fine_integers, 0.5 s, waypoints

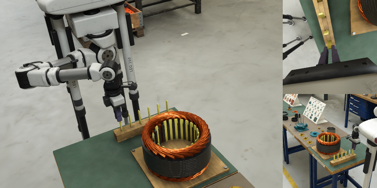R 553 -47 914, 1 1 -100, 100 6 1, 12. Base. Camera 1635 -278 1725, -80 25 -54, 37 92 -11
55260,-4699,91355,21547,22837,203,1209,0,0,0

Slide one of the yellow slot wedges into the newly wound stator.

56822,-3648,100368,19283,24802,56,46,-13,4,0
